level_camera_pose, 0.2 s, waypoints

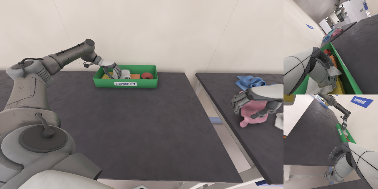R 421 344 271, 0 100 1, -86 0 51, 40, tips 14 23 134, 25 79 135, 6 79 135, -11 80 131. L -195 426 672, 29 96 -1, -96 29 3, 34, tips 15 -26 134, 25 -75 135, 6 -76 135, -12 -77 131. Base. Head 29 41. Camera 491, 0 66 75, 100 0 0
R605586318500600501414500551040t500500500i500500500m500500500r500500500 L451606418529596499404529503034t500500500i500500500m500500500r500500500 B500500500 E500500

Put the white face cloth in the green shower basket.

Ri500501500r500501500 L452607418530596499405530503034m500501500r500501500
